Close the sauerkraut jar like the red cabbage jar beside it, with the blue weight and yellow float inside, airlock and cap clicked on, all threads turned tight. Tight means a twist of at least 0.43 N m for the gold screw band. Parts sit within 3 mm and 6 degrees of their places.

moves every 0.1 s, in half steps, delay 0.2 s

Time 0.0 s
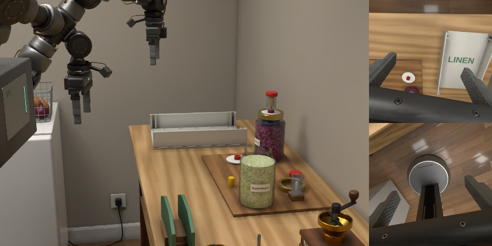C518 R422619641500600500494500400110e389527587 L471598747500600500506500600110e409536759

hold
R500494500 L500494500
R500480500e500482500 L500480500e499482499
R500462500e500464500 L500462500e500464500
R499452499e500452500 L499450499e500452500
R497452500e500454500 L497452500e500454497
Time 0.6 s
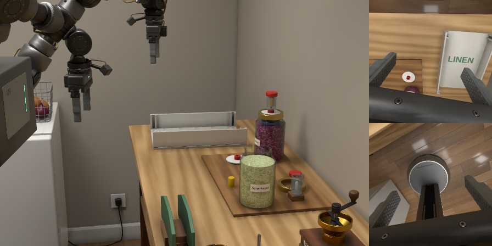C518 R422616641500600500494500400110e389526587 L471595747500600500505500600110e409535758

R500458500e500456500 L500458500e500456503
R500472500e504468501 L500472500e501468507
hold
R500500500
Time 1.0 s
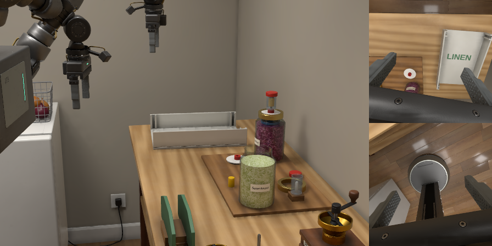C518 R422607641500600500494500400110e389517587 L471586747500600500505500600110e409525758

hold
hold
hold
L500500500 B502500497
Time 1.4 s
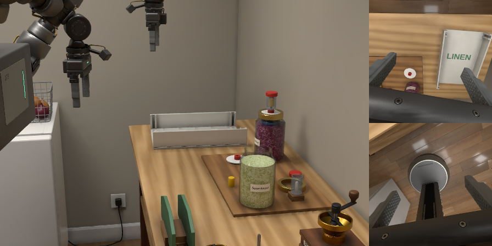C518 R422607641500600500494500400110e389515587 L471585747500600500506500600110e409523759

B509500488
B520500473
L507502496 B532499458
R510504493 L511504491 B542498445
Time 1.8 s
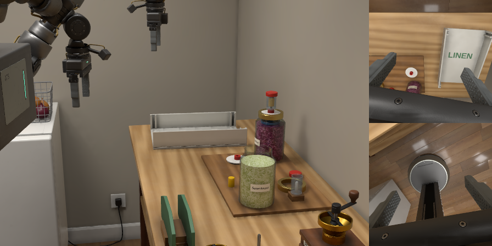C518 R423606639500600500492500400110e389515586 L474585745500600500508500600110e411523758

L511504489 B550497435
B556496427
L500498494 B558496424
B558496424
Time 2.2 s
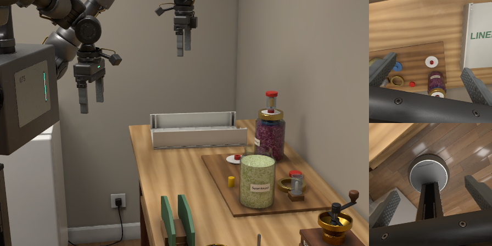C518 R435607622500600500476500403110e392515576 L502586718500600500524500597110e438523744

B556496427
B553496432
B545497442
L497498503 B536498454
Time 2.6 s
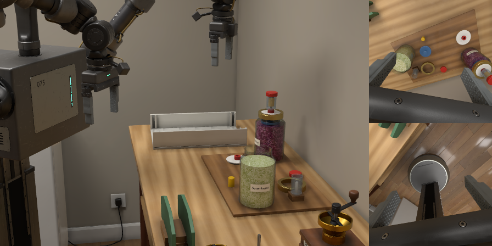C518 R444607597500600500456500410110e392515562 L531586676500600500544500590110e474523714

B525499469
B513499484
R496496510 L493496513
hold
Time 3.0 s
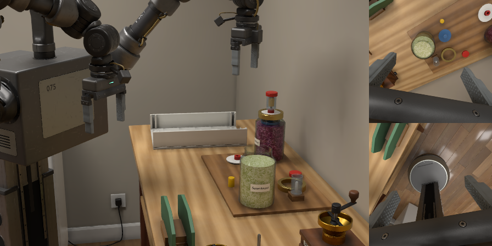C518 R448607581500600501445500416110e392515552 L544586649500600501554500584110e494523692

hold
hold
hold
hold
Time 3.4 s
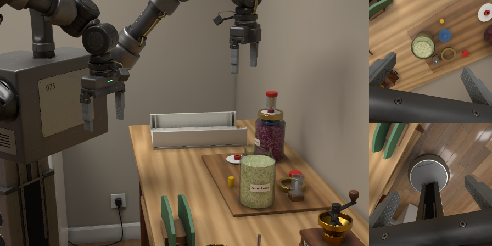C518 R447606583500600500445500416110e392515552 L543585651500600500555500584110e495523691

hold
hold
L501520507500504500460e507504516
L507544510500510500460e516510532
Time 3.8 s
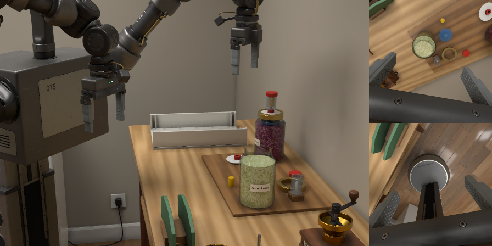C518 R448607582500600500445500416110e392515552 L543585650500600500555500584110e495523691

L513576515500520500460e530522547
L517594520500528500460e544538552
L519606524499534501465
L519608524497540500500
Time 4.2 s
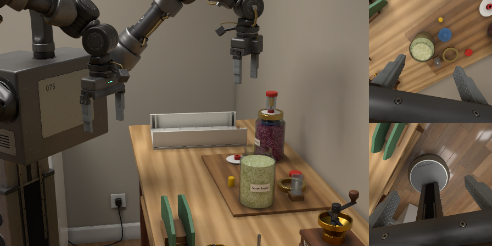C518 R447607582500600500445500416110e392515552 L545596652500600501563500578074e498525696

L517608523499544499500
L517610523500546500500e553570535
L517608523500548500500e555580532
L519608524500548500500e550580529
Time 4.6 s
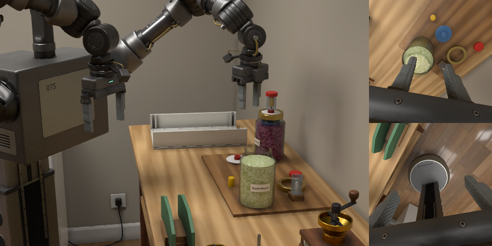C518 R448606583500600500445500416110e392515552 L548618657500600500582500557047e508536706

L519608524499548499500e543576522
L517608523499546499500e538578521
L516610524500544500500e535584521
L516608524500540500500e533586518
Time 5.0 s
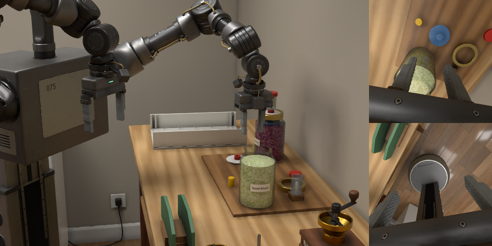C518 R448607582500600500445500416110e392515552 L552641662500600500596500526047e518552711

L517606523500534500500e527582515
L516600518499528499500e521576513
L510580513500520497500e516564507
L504554507
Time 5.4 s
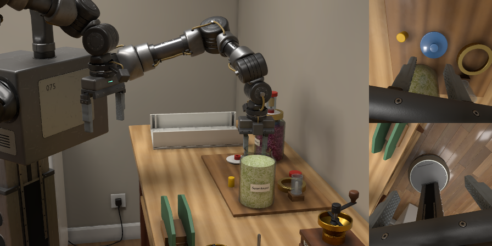C518 R448606582500600500445500416110e392515552 L555663666499600500600501500047e525569715

L500528503500504500500
hold
hold
hold
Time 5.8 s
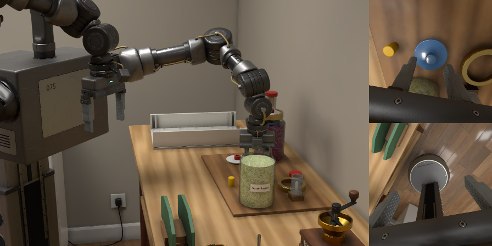C518 R448606582500600500445500416110e392515552 L556673668500600500600500492047e527578716

L500500500
L500508500
L501520499
L503532497
L503538497
L500538500
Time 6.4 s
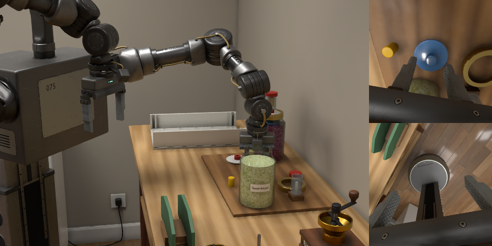C518 R447607582500600500445500416110e392515552 L556675668500600500600500493047e528579715

L500532500
L500522500
hold
hold
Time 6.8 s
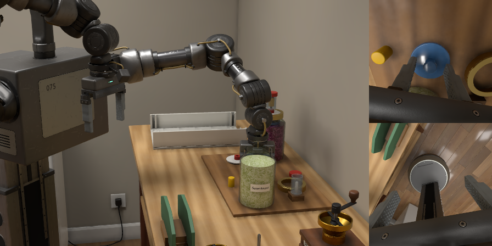C518 R448607582500600500445500416110e392515552 L557682667500600500600500493047e528584714

L499498499500500500469
hold
hold
hold
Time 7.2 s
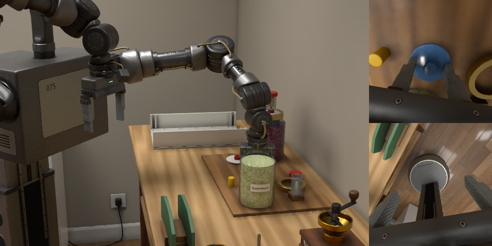C518 R448607582500600500445500416110e392515552 L557683667500600500600500493046e529585714

hold
hold
L499496501
L499478501501502499500
L500452500500506500500
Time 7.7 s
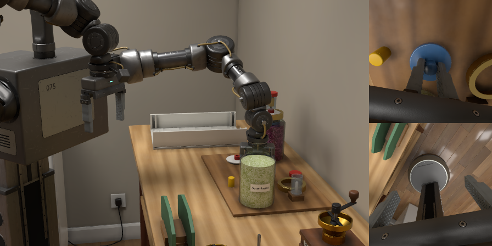C518 R448607582500600500445500416110e392515552 L557683667500600500600500493021e529585714

L500422497500514500500
L499400496500520500500
L497388492500528500500
L497386489500532500500
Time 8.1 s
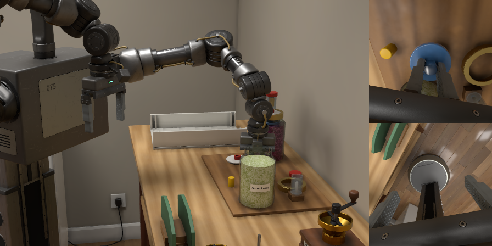C518 R448607582500600500445500416110e392515552 L557672667500600500599500486021e528580715

L497388483500536500500
L497390477500536500500e477424477
L497394466500536500500e472416461
L494400449501538499500
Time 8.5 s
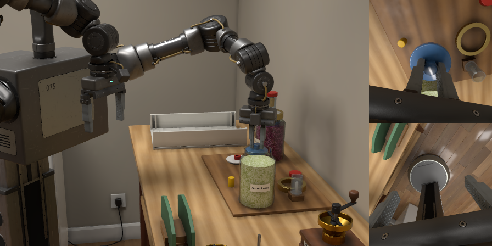C518 R448607582500600500445500416110e392515552 L556649665500600500593500464021e524567715

L490422428501536499500
L488446410500532500500
L490480405500526500500
L491508415500522500500
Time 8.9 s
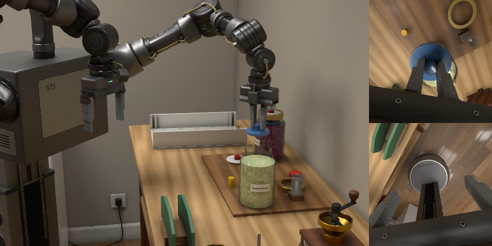C518 R447606582500600500445500416110e392515552 L555631653500600500581500441021e519553705

L494532446500514500500
L496542476500508500500
L499530496
hold
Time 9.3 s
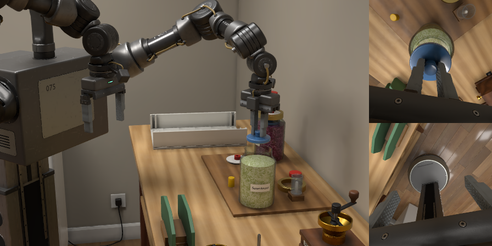C518 R448607582500600500445500416110e392515552 L554634638500600501572500431021e519553690

hold
hold
hold
hold
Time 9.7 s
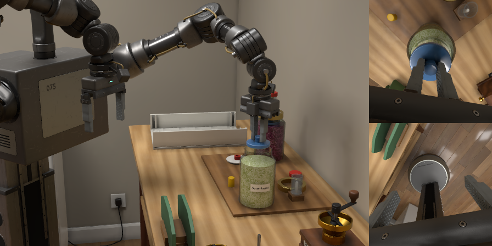C518 R448606583500600500445500416110e392515552 L553636638500600500572500430021e520555689

L500510500
L501522499
L501530499
L501532499e506512500
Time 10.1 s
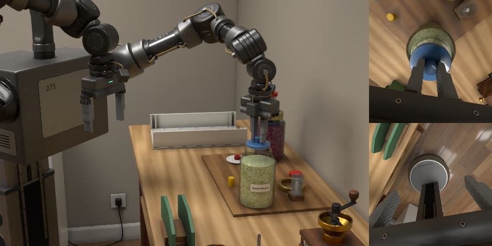C518 R447607582500600500445500416110e392515552 L553638638500600500572500430021e520555689

L500536500
L499538501
L499530501
L500520500
